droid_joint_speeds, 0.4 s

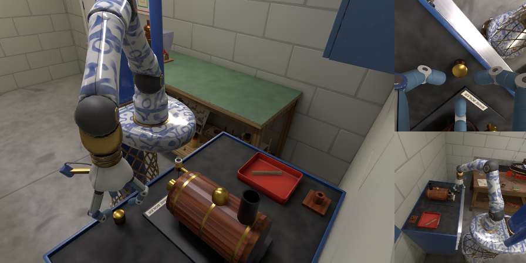R joints 60 30 14 94 -8 58 -148, 378 -370 63, 0 1 -100, -25 97 1, 47, tips 0 -31 133, 27 16 133, -27 16 133. Torso joints 586. Base. Camera 745 -538 540, -52 64 -57, 76 65 5

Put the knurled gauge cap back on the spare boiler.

[0.01, 0.06, -0.01, 0.01, -0.01, -0.06, -0.03, 0.67, 0.000, 0.000, 0.000, 0.000, 0.000, 0.000, 0.000, 0.000, 0.000, 0.000, 0.000, 0.000, 0.000]
